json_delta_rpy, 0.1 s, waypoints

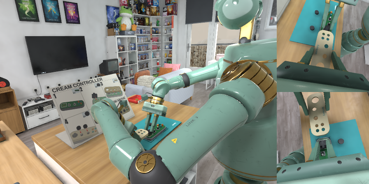R 417 91 917, 8 49 -87, 99 -16 0, 22. L 441 206 930, -13 -60 -79, -98 19 2, 57. Base. Camera 111 721 1317, 47 -83 -29, -88 -48 -4

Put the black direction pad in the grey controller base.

{"right": {"position": {"x": 1.2, "y": -0.4, "z": -7.7}, "rotation": {"roll": -2.3, "pitch": -1.8, "yaw": 0.0}, "grip": 0.00}, "left": {"position": {"x": 0.0, "y": 0.0, "z": 0.1}, "rotation": {"roll": 0.2, "pitch": -0.5, "yaw": 0.2}, "grip": 0.43}}
